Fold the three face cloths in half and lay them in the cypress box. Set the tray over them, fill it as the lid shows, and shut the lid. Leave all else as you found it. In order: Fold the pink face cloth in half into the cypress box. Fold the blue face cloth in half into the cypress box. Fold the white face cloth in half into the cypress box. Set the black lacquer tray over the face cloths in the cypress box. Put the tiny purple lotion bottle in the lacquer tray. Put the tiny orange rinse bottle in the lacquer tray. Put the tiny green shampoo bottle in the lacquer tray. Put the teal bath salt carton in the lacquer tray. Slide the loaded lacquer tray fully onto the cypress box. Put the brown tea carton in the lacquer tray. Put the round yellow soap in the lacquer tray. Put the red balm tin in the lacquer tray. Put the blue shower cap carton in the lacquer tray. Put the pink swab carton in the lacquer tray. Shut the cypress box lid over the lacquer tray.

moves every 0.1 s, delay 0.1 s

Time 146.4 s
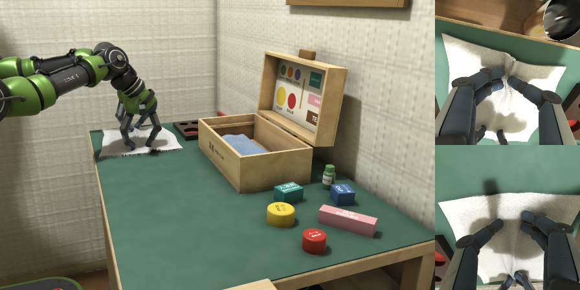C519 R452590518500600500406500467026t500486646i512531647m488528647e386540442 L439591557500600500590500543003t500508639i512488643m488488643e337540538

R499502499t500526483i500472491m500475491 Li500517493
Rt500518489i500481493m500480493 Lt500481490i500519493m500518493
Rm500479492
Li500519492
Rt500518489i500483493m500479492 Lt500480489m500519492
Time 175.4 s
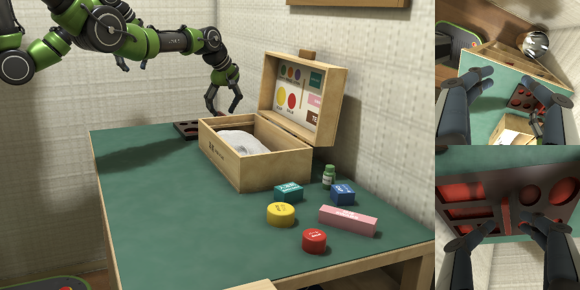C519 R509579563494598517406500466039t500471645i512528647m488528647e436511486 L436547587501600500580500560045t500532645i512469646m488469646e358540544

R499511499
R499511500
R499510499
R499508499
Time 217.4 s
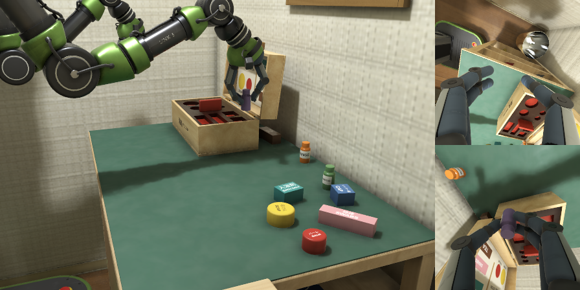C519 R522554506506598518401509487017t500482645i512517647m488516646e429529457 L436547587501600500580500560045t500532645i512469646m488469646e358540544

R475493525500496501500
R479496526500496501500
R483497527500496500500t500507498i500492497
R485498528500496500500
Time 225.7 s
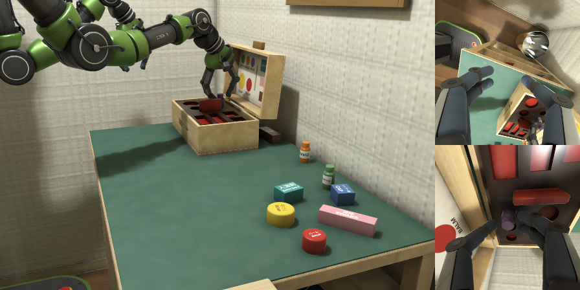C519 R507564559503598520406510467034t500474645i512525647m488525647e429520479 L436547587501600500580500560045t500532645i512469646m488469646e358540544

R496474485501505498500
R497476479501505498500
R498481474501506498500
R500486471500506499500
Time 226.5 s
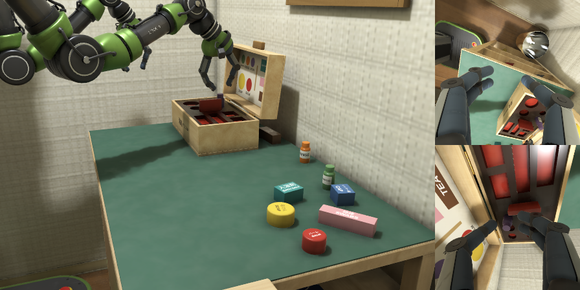C519 R507553545508598520403512479034t500474645i512525647m488525647e426525473 L436547587501600500580500560045t500532645i512469646m488469646e358540544

R509496453500508499500
R510496453500508499500
R512497452500508499500
R513498453500508500500
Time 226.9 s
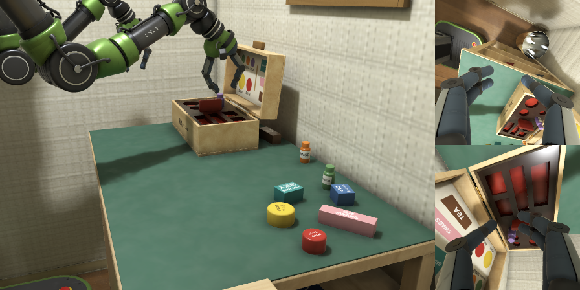C519 R510552531511597519402514487034t500474645i512525647m488525647e424528466 L436547587501600500580500560045t500532645i512469646m488469646e358540544

R516500454500507500500
R519501455499507500500
R522503456499507500500
R526505457500507500500
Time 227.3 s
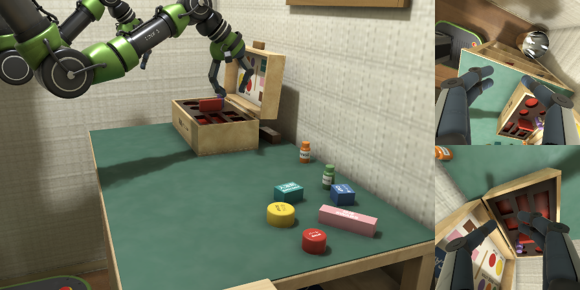C519 R515552517512598518401514494034t500474645i512525647m488525647e423530461 L436547587501600500580500560045t500532645i512469646m488469646e358540544

R528507459500507500500
R530508460500507500500
R531509464500507499500
R531510467500507499500
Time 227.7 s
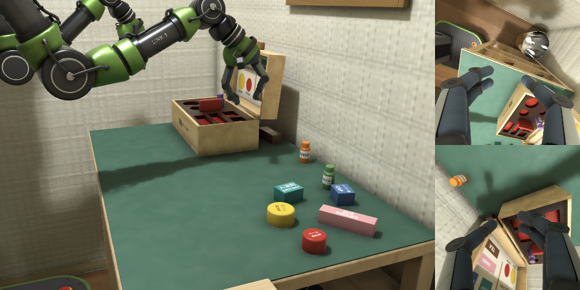C519 R524555504513598517401513502034t500474645i512525647m488525647e426530457 L436547587501600500580500560045t500532645i512469646m488469646e358540544

R530510472500506499500
R529511476500506500500
R528512481500505500500
R528513485500504500500
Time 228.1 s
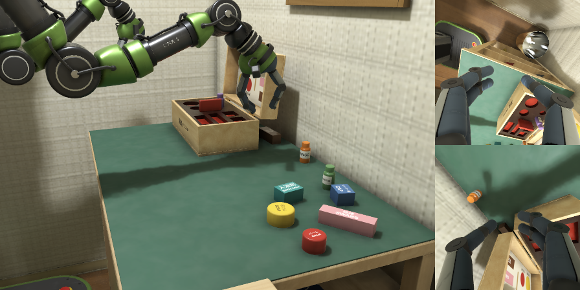C519 R534558496515598517401514508034t500474645i512525647m488525647e430529455 L436547587501600500580500560045t500532645i512469646m488469646e358540544

R528515488499504500500
R530515490
R530516492500503499500
R530516495500503499500
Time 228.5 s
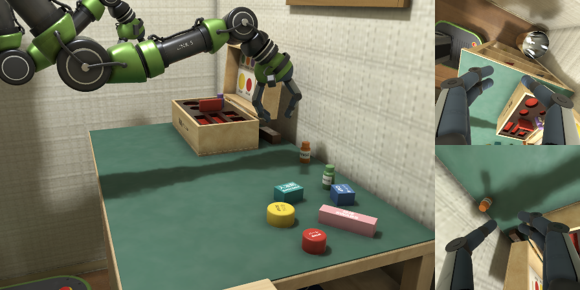C519 R543563492515598515402513512034t500474645i512525647m488525647e436525455 L436547587501600500580500560045t500532645i512469646m488469646e358540544

R528517497500503499500
R527517498500503500500
R525516500
R523514501500502499500
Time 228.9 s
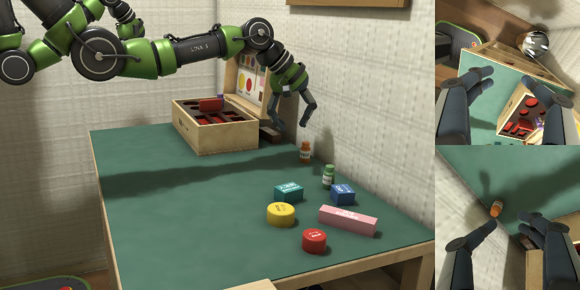C519 R552568491516598515402513515034t500474645i512525647m488525647e443520456 L436547587501600500580500560045t500532645i512469646m488469646e358540544

R520513502500502499500
R517511502500502499500
R512507501
hold
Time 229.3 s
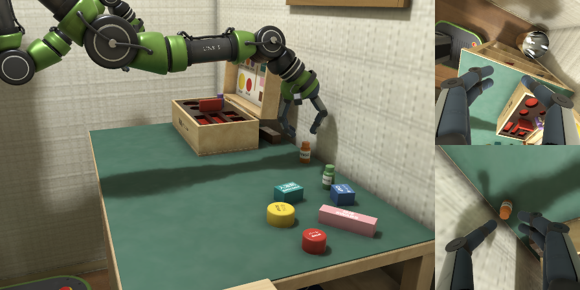C519 R559573492516598515402514517034t500474645i512525647m488525647e450515458 L436547587501600500580500560045t500532645i512469646m488469646e358540544

R502501500
hold
hold
hold
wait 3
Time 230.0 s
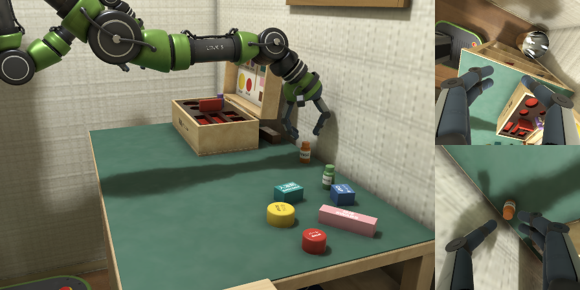C519 R560573492517598515403514517034t500474645i512525647m488525647e452513459 L436547587501600500580500560045t500532645i512469646m488469646e358540544

R499500500
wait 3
R500501500
R500503500
R501506501
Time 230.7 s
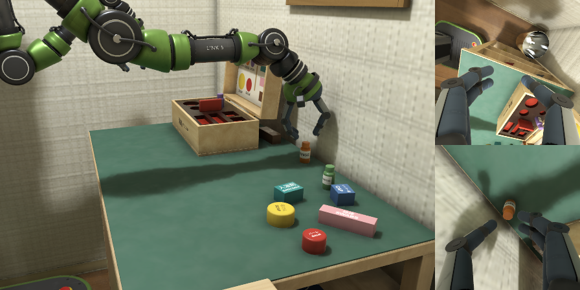C519 R560574492517598515403514517034t500474645i512525647m488525647e452513459 L436547587501600500580500560045t500532645i512469646m488469646e358540544

R502508501
R502510501
R502511501
R501512500
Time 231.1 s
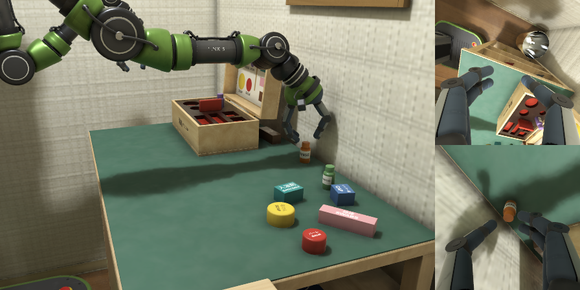C519 R561576492516598515403514517034t500474645i512525647m488525647e453511459 L436547587501600500580500560045t500532645i512469646m488469646e358540544

R500513500
R499514499
R499513500
R499512500
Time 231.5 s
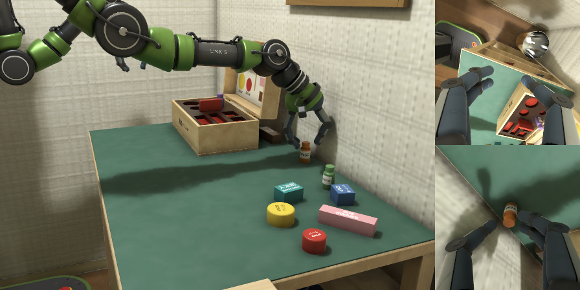C519 R561581492516598514402514517034t500474645i512525647m488525647e455509460 L436547587501600500580500560045t500532645i512469646m488469646e358540544

R499511500
R498510499
R498508499
hold
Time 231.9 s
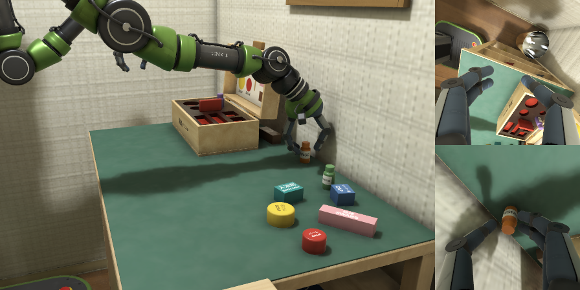C519 R561585493516598515402514517034t500474645i512525647m488525647e457507460 L436547587501600500580500560045t500532645i512469646m488469646e358540544

R499502499
hold
hold
hold
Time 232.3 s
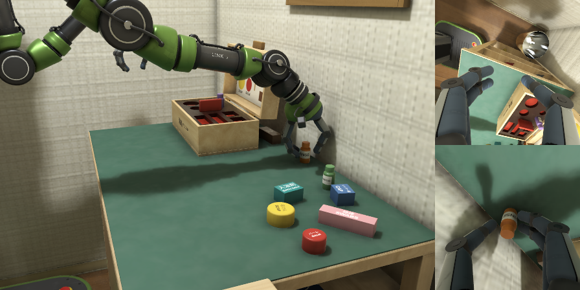C519 R561586493517598515403514517034t500474645i512525647m488525647e457506460 L436547587501600500580500560045t500532645i512469646m488469646e358540544

hold
Rt500504500i500495500m500495500
hold
Rt500504500i500495500m500495500
Rt500504500i500495500m500495500
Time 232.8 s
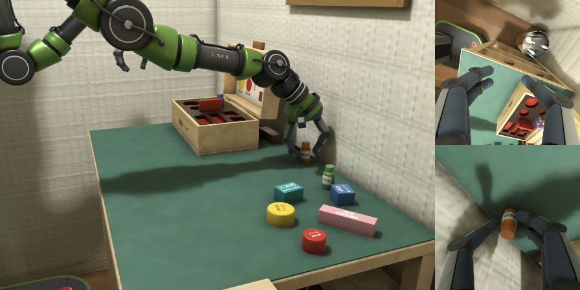C519 R561586492517598515403514517027t500477645i512521647m488521647e457506460 L436547587501600500580500560045t500532645i512469646m488469646e358540544

Rt500504500i500495500m500495500
Rt500504500i500495500m500495500
Rt500499500i500498500m500495500
Rt500502499i500498499m500499499
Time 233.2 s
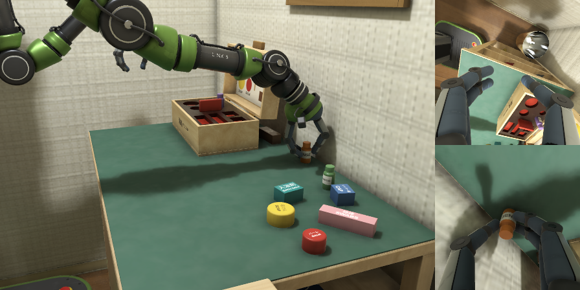C519 R561586492517598515403514517020t500480646i512517647m488517647e457506460 L436547587501600500580500560045t500532645i512469646m488469646e358540544

Rt500505498i500496498m500497498
Rt500509497i500495498m500496498
hold
Ri500495498
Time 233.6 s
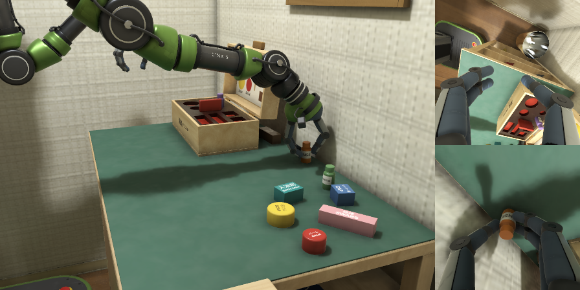C519 R561586492516598515403514517018t500481645i512516646m488516646e457506460 L436547587501600500580500560045t500532645i512469646m488469646e358540544

Ri500494498m500495498
Rm500494498
hold
hold
hold
Rt500507498
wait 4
R498498499
hold
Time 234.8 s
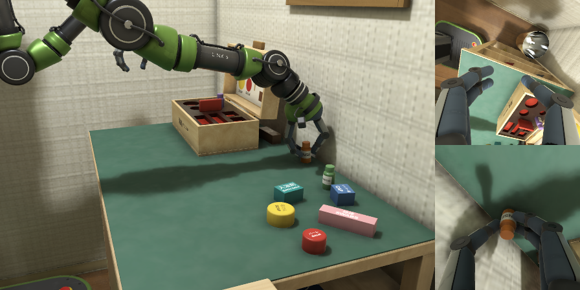C519 R561586492517598515403514517018t500481645i512517646m488516646e457506460 L436547587501600500580500560045t500532645i512469646m488469646e358540544

hold
hold
hold
R499493500
R498488500
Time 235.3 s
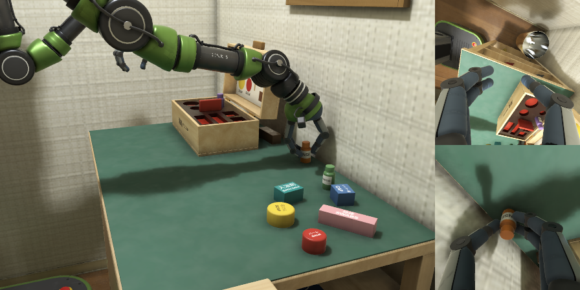C519 R561586492516598515403514517018t500481645i512517646m488516646e457507460 L436547587501600500580500560045t500532645i512469646m488469646e358540544

R498483499
R496481499
R495480498
R494479498
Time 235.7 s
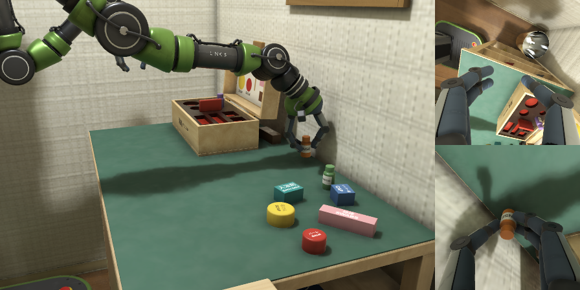C519 R561582492517598515403514517018t500481645i512517646m488516646e455509460 L436547587501600500580500560045t500532645i512469646m488469646e358540544

R492478498500499500500
R489478498500498500500
R485477499
R481477499500497500500
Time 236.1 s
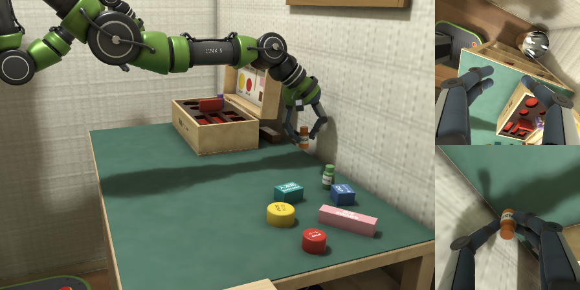C519 R559575492517598515402514516018t500481645i512517646m488516646e451513458 L436547587501600500580500560045t500532645i512469646m488469646e358540544

R477476500
R474475500500497500500
R470476501500497500500
R468477502500497500500
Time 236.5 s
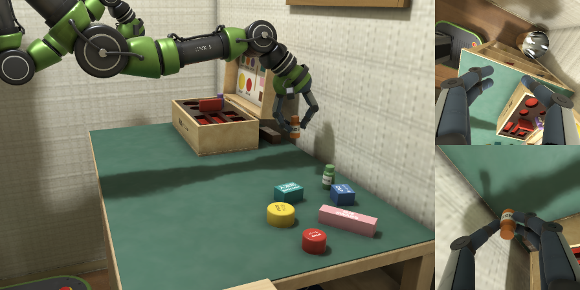C519 R552568492516597515402514514018t500481645i512517646m488516646e445519457 L436547587501600500580500560045t500532645i512469646m488469646e358540544

R467478503500497501500
R468479505500497501500
R469481507500496501500
R470483509500496500500
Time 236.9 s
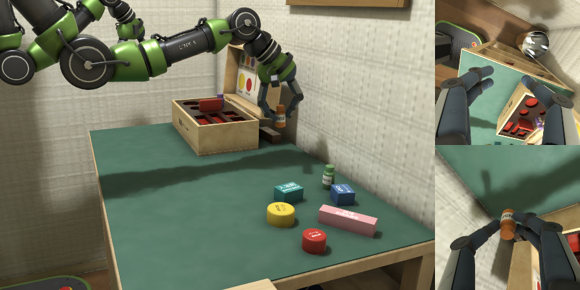C519 R543562493516598516402514511018t500481645i512517646m488516646e438524455 L436547587501600500580500560045t500532645i512469646m488469646e358540544

R471485512500495500500
R471485515500495500500
R469486520500495500500
R468486524500495500500
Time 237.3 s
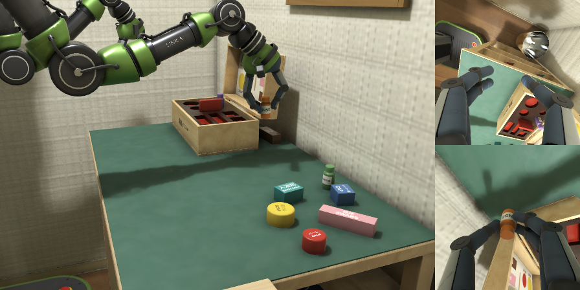C519 R534557497515598516401514506018t500481645i512517646m488516646e432528455 L436547587501600500580500560045t500532645i512469646m488469646e358540544

R468487527500495500500
R467488530500494501500
R468489532500494501500
R469490534500494501500
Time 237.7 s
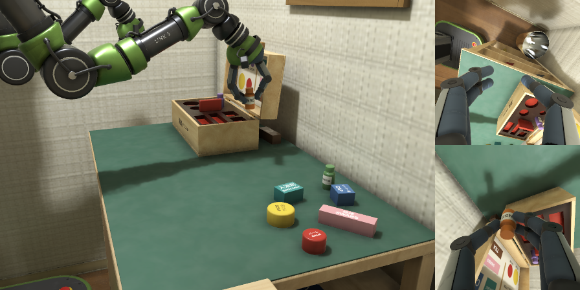C519 R524553505514598517401514500018t500481645i512517646m488516646e427530457 L436547587501600500580500560045t500532645i512469646m488469646e358540544

R472492535500495500500
R475493536501495500500
R478495537501495500500
R481497537501494501500
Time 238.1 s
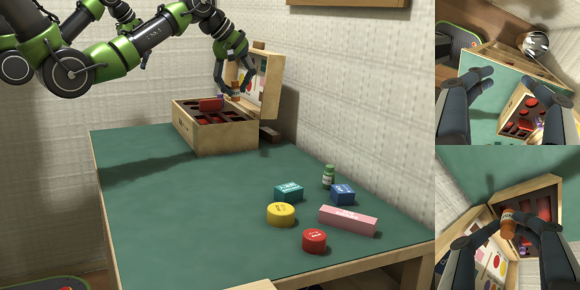C519 R516551516513598518401514495018t500481645i512517646m488516646e424530460 L436547587501600500580500560045t500532645i512469646m488469646e358540544

R483498538500494501500
R485499538500494501500
R486499539500495500500
R486499539500495500500
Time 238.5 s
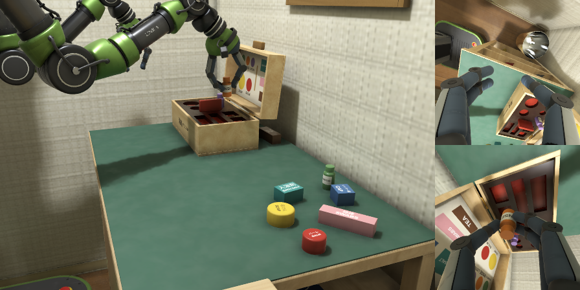C519 R511551528511598519402513488018t500481645i512517646m488516646e424529465 L436547587501600500580500560045t500532645i512469646m488469646e358540544

R486499539500495500500
R487499538500495501500
R488498538501495501500
R489499536501495501500
